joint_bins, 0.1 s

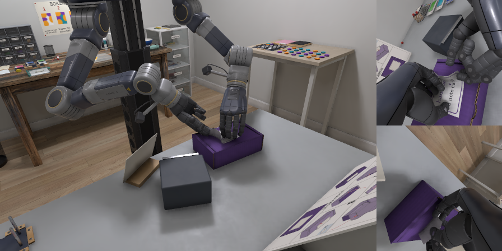R joints 48 45 -78 98 65 -66 -137, 518 -59 85, 80 39 -45, -60 52 -61, 17, tips 15 31 124, 24 63 126, 7 63 125, -10 40 66, -21 39 60. L joints 22 52 -64 79 54 -65 -12, 551 1 73, 2 -2 -100, -59 81 -3, 22, tips 16 -30 123, 21 -66 125, 4 -67 124, -12 -70 122, -28 -71 109. Torso joints 566. Base. Camera 1013 -469 473, -71 50 -50, 59 80 -5

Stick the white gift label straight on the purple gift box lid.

130 128 128 129 130 127 126 42 128 128 128 128 128 128 128 128 128 128 128 128 128 128 128 128 128 128 128 128 128 128 71 128 128 128 128 128 128 128 128 128 128 128 128 128 128 128 128 128 128 128
